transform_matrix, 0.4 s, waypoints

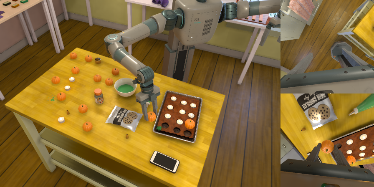R 607 -544 114, 25 8 -97, -33 95 -1, 55. L 429 324 323, 0 0 -100, 0 -100 0, 128. Base. Camera 1334 -868 1075, -67 24 -71, 32 95 2
right matrix: -0.912 -0.326 0.248 0.607 -0.318 0.945 0.075 -0.544 -0.259 -0.010 -0.966 0.114; gripper: 0.055
left matrix: 1.000 0.000 -0.002 0.429 0.000 -1.000 0.002 0.324 -0.002 -0.002 -1.000 0.323; gripper: 0.128
base: 0.000 0.000 0.000

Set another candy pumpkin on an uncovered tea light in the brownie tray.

right matrix: -0.701 -0.688 0.188 0.610 -0.666 0.726 0.174 -0.382 -0.256 -0.003 -0.967 0.113; gripper: 0.053
left matrix: 1.000 0.000 -0.002 0.429 0.000 -1.000 0.001 0.324 -0.002 -0.001 -1.000 0.323
